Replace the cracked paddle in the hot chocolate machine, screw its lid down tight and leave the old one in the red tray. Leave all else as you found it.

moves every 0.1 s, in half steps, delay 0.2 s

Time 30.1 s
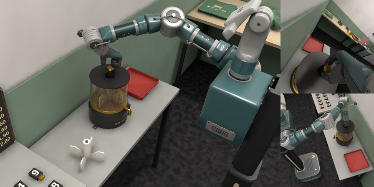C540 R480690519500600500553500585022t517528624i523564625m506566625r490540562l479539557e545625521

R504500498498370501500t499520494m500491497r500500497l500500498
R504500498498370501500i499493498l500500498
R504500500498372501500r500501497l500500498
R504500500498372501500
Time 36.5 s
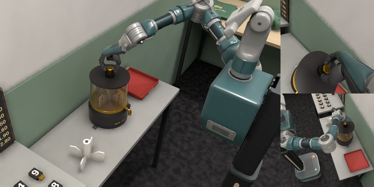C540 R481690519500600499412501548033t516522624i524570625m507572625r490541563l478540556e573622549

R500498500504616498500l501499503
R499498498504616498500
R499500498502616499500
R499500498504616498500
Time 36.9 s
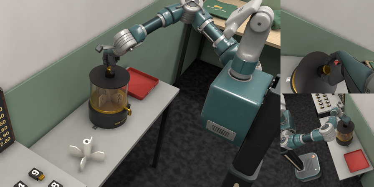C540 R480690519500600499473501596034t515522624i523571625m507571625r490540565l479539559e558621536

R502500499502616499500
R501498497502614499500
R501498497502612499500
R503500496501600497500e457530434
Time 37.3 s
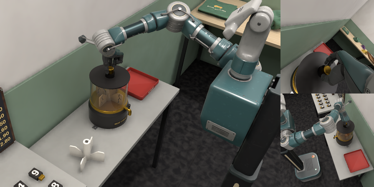C540 R480690520499600500550500586033t515522624i523571625m507571625r490540566l479539559e545627524

R505502497501588497500e466508430
R504496498502572499500t500503500i500498500m500498500e471498429
R501496497501542502500t500505500i500497500m500496500
R501496497501512502500
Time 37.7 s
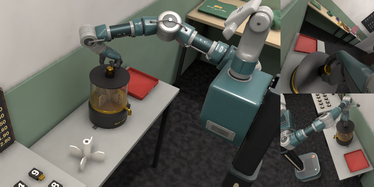C540 R481690520501600500592499540032t515523624i523570625m507570625r490540566l479539559e538630511

R504500498500496500500t500504500i500497500m500501500
R502500499500492500500t500499500i500497501
R501500497500492500500i500497501
R503500496500482500500t500502500i500501500m500499500e502504512
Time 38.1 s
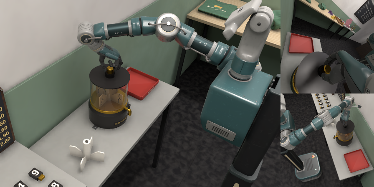C540 R480690520500600500593500536028t515526625i523567625m507571625r490540566l479539559e538630510

R504502498497442499500t501510498i500497499m499495499r500501499l500500499e519496542
R504500498498398501500t501512497i499496498m499494498r500500497l500500497e536482569
R504498498499374503500t500510498m500495499l501500497
R505496497499370503500t499511497m500496499r500500497
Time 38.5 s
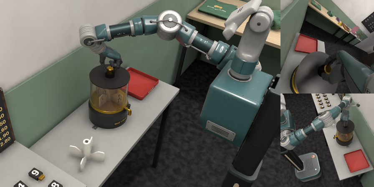C540 R480690520500600500574500568024t517528624i523565625m506569625r490540564l479539558e541628517

R505496497498370501500t498512497i500497500m500495499r500500497l501501498e561464574
R505498497500370500500t497515495i500496499m500495498l500500498
R504498500500370500500t496516495i500495499m500494498r500500497l500500498
R505498502498372501500t496518494i499494498m500493497r500500497l500500498
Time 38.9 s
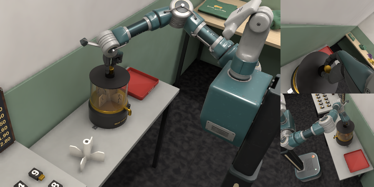C540 R480690519500600500493500600022t518529624i523564625m506568625r490540561l479540555e554620531

R505498502498372501500i499495498l500501498
R505498502498374501500r500501498l500501498
R505498502498386501500t496517494m500493498
R504498503498398501500l500501499e558530548
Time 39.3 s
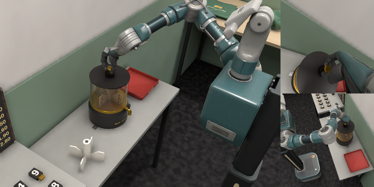C540 R480690518501600500418500557021t518530624i523564624m506568624r490540558l479540552e570621547

R502498504499418503500t497510497i500497499m500496499
R500498504499450503500t499501500i500499500m500499500l500500501
R499498503498480501500t500499500i500501500m500501500l500499501
R499498503t499498500i500501500m500501500
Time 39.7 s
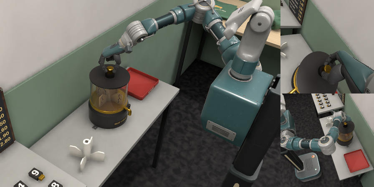C540 R481690518500600501400500504022t518529624i524565624m506568625r491541557l478541552e579626554

Rt499498500i500502500m500502500
Ri500502500m500502500
Rt499499500m500500499
R501500497500502500500m500499500
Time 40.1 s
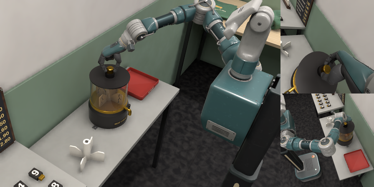C540 R481690519500600500400500503028t518526624i524567625m506570625r491541557l478540553e580627554

R501500497500530500500m500499500e490498494
R501500497502566499500
R498500496502592499500i500499500
R498500496502604499500
R499500498502612499500
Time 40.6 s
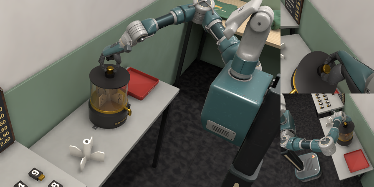C540 R481690519500600500405500531028t518525624i524568625m506569625r491541557l478540553e575624551

R498498501504616498500t501502500
R498498501504616498500
R499498498502616499500t501502499
R499498498502616499500t501503499
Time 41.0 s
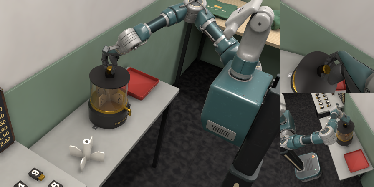C540 R480690520500600500453500588029t517524625i524567624m506569625r491541557l478540553e560621539

R499500498501614497500t502504499
R501500497501614497500
R502500499502614499500t501503499e445538432
R502500499502608499500
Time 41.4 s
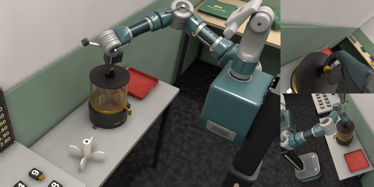C540 R480690520500600500530500596028t518525624i524567624m506569625r491541557l478540553e547627526

R504500498502594499500e463520436
R505502497501582497500e468506429
R501496497502562499500t497497501i500498501m500496501r500500509l501499507e477498433
R501496497t497497501
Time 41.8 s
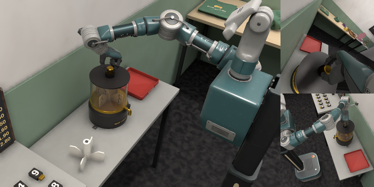C540 R480690520500600500585500553026t518527623i524567624m506569625r491541557l478540553e539630513

Ri500497501m500501500
R503500496498494501500t499506499i500499499m500497498r499500501l500500501
R502500495500492500500t500514497i499496498m500493497r499500497l500500498e503506505
R503498496500492500500t501520494i499493497m500490496e500508509
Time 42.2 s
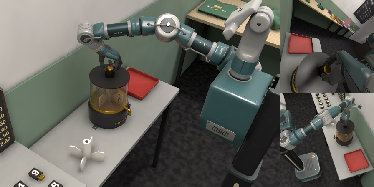C540 R480690520500600500594500534029t516524624i524565626m506570626r491540566l479539559e537630509

R504500498500470500500t501511497i499495498m500493497r500500497l501500497e507500521
R504500498498426501500t501511497i499495498m500492497r500500497e522488549
R503498496498390501500t500509498i499496499m500493498l501501498e539476567
R503498496499374503500t498510498r500500497l501501498
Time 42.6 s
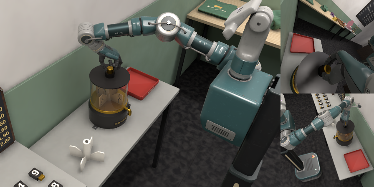C540 R480690520500600500587500549023t517529623i524564624m506568625r490540563l479539557e540628514

R504498498499370503500t497512496i499495499l500500498
R504498498498370501500t498515496m500493498r500501497l500500498e565466576
R504500498500370500500t497516495i500495499l500500498
R504500500498372501500t497517495i500493499m499492498r500501498l500501498
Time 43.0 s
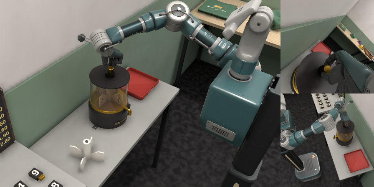C540 R480690519499600500519500598022t518528624i523564624m506567624r490540560l479540554e551620529

R506500499498372501500r500501498
R504500500498370501500l500501499
R505500502498376501500
R505500502498390501500t496517495m500491497r500501499l500501499e568530558
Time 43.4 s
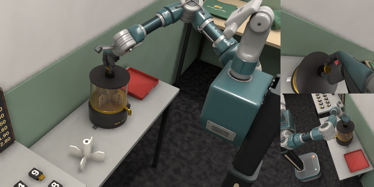C540 R480690518500600500436500577021t518528624i524563625m506567625r490541557l478541552e568620544

R504500503498404501500t496516495i499495498m500492497
R502500504498428501500t498508498i499497499m500496499
R502500504498462501500t500499500i499500500m500499500r500499501l500499501
R499500503498488501500i500501500m500501500
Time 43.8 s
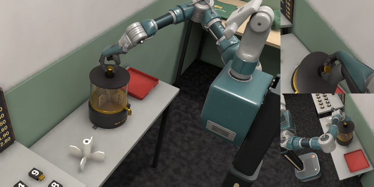C540 R481690518500600501401500513021t518529624i524563625m506567625r490542556l478542551e579626554

Rt499498500i500501500m500502500
Rt499498500i500502500m500502500
Rt499497500i500503500m500503500
Rm500501500
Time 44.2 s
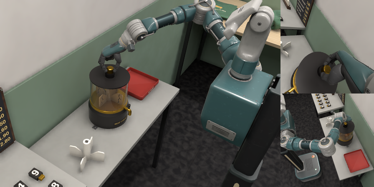C540 R481689519499600500400499502026t519526624i524565625m506569625r490541557l478541552e580627554

R501500497501508497500
R501500497501540497500t499500500i500502500r500500501l501500501e484490488
R501500497502572499500t499500500i500502500r500500503
R501500497502596499500i500502500m500501500r500500502l500500502
